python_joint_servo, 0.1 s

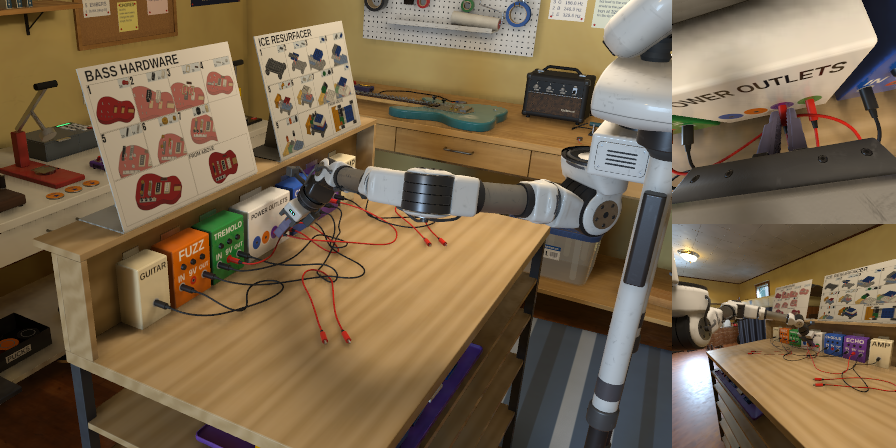R joints -52 100 103 90 109 48 -50, 932 78 905, 62 0 -78, 0 -100 0, 10. Torso joints 621. Base. Camera 59 1397 1600, 44 -81 -39, -87 -49 3
arm.servo_j([-0.900, 1.747, 1.803, 1.573, 1.905, 0.838, -0.881])
arm.gripper.move(0.010)
torso.move(0.621)
base.move(0.000, 0.000, 0.000)

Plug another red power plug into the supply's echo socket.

arm.servo_j([-0.905, 1.752, 1.800, 1.582, 1.902, 0.843, -0.884])
arm.gripper.move(0.022)
